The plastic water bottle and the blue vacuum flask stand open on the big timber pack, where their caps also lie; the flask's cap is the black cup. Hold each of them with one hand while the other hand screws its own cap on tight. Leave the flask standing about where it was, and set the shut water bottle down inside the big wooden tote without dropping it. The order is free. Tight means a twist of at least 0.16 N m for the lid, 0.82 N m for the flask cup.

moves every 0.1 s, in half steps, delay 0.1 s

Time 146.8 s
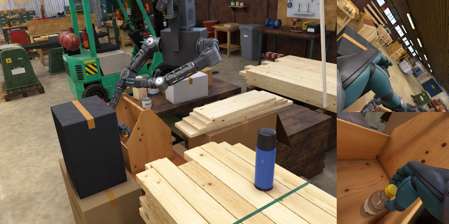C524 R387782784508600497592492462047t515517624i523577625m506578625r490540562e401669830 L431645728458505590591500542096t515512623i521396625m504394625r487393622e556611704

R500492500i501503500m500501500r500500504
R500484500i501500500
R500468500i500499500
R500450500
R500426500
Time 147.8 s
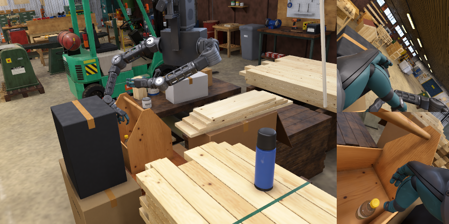C524 R388744784504600498592496462051t515514624i524580625m506580625r490540566e382640856 L431645728458505590591500542096t515512623i521396625m504394625r487393622e556611704

R508370498502498503500
R506376499502500503500
R506392499
R503408498501500502500
R503432498
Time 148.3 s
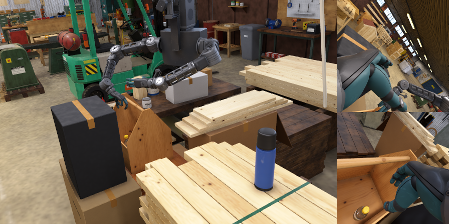C524 R390715784501600499593499462051t515514624i524580625m506580625r490540566e380627867 L431645728458505590591500542096t515512623i521396625m504394625r487393622e556611704

R503454501
R502478499
R500494500
hold
hold
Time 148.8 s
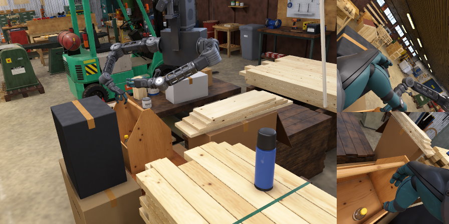C524 R390707784500600500593500462051t515514624i524580625m506580625r490540566e380623870 L431645728458505590591500542096t515512623i521396625m504394625r487393622e556611704

hold
hold
hold
hold
hold
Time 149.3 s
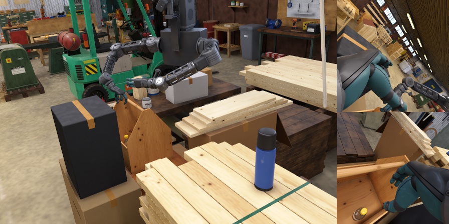C524 R390707784500600500593500462051t515514624i524580625m506580625r490540566e380623870 L431645728458505590591500542096t515512623i521396625m504394625r487393622e556611704

hold
hold
hold
hold
hold
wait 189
done
